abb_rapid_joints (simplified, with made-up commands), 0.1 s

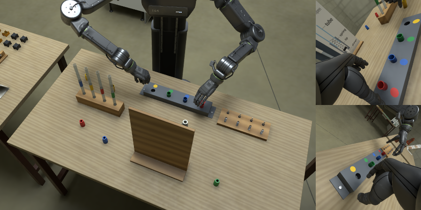R joints 88 50 -120 115 98 -29 -36, 399 -104 111, 0 0 -100, 4 100 0, 26, tips 12 12 104, 13 65 106, 5 37 62, -8 34 55, -18 32 50. L joints 20 49 -30 110 63 -64 -16, 473 203 112, 0 0 -100, -65 76 0, 81, tips 13 10 103, 18 -89 104, 3 -90 105, -11 -90 102, -24 -88 86. Torso joints 809. Base. Camera 1362 63 1287, -57 -5 -82, -9 100 0
T_ROB_R: MoveAbsJ [88.5,50.0,-119.7,114.9,97.7,-29.4,-35.7], v10, fine, tool0;
T_ROB_R: g_MoveTo 26.1;
T_ROB_R: Set_thumb [12.1,12.4,104.1];
T_ROB_R: Set_index [12.8,65.3,105.6];
T_ROB_R: Set_middle [5.4,37.0,62.2];
T_ROB_R: Set_ring [-7.9,33.7,54.9];
T_ROB_R: Set_little [-17.7,32.3,49.9];
T_ROB_L: MoveAbsJ [19.9,49.2,-29.5,110.5,62.7,-63.5,-16.2], v10, fine, tool0;
T_ROB_L: g_MoveTo 80.6;
T_ROB_L: Set_thumb [12.7,10.3,103.3];
T_ROB_L: Set_index [17.7,-89.0,104.3];
T_ROB_L: Set_middle [3.3,-89.5,105.3];
T_ROB_L: Set_ring [-10.5,-90.1,102.1];
T_ROB_L: Set_little [-23.6,-87.9,85.7];
Set_torso [809.5];
Set_base [0.0,0.0,0.0];

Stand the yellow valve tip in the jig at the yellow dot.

T_ROB_R: MoveAbsJ [88.4,52.3,-120.2,115.4,97.3,-29.0,-35.6], v100, fine, tool0;
T_ROB_R: g_MoveTo 26.0;
T_ROB_R: Set_thumb [12.2,12.1,104.2];
T_ROB_R: Set_index [12.1,66.0,105.5];
T_ROB_R: Set_middle [5.4,36.8,61.7];
T_ROB_R: Set_ring [-8.0,33.7,55.0];
T_ROB_R: Set_little [-17.6,32.5,49.4];
T_ROB_L: MoveAbsJ [20.0,49.2,-29.6,110.4,62.7,-63.5,-16.2], v20, fine, tool0;
